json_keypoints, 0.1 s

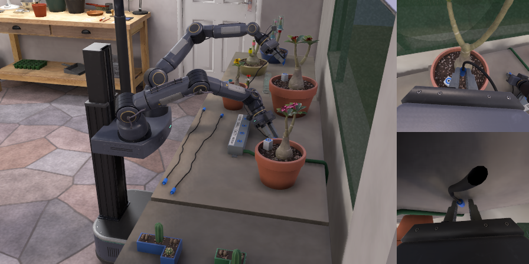R 717 -28 16, 59 -41 -69, 57 82 0, 26. L 716 337 282, 75 -27 -60, -34 -94 0, 13. Base. Camera 749 -1790 933, -20 87 -46, 98 22 0
{"right": {"points": [646.3, 20.7, 98.9, 704.1, -47.5, 15.5, 730.5, -9.3, 15.5]}, "left": {"points": [626.2, 369.9, 354.3, 710.3, 321.6, 281.7, 721.7, 353.0, 281.7]}, "base": [0.0, 0.0, 0.000]}

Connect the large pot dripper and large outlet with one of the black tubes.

{"right": {"points": [645.1, 21.9, 96.2, 709.3, -35.0, 11.7, 720.9, -18.2, 11.7]}, "left": {"points": [626.2, 369.8, 354.4, 712.6, 327.8, 281.8, 719.4, 346.6, 281.8]}, "base": [-0.1, 0.0, 0.000]}
